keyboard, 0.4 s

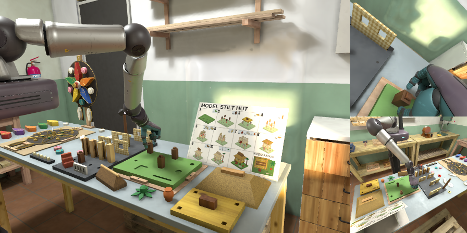R -138 401 1115, 0 100 0, 58 0 82, 25, tips 15 19 124, 15 74 126, 6 44 71, -10 41 62, -22 40 56. Base. Camera 455, -1 23 97, 100 4 0

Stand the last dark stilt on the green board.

> a27 r37 s5 e8 x1 middle 0 0 1 ring 0 -1 2 little 1 0 2
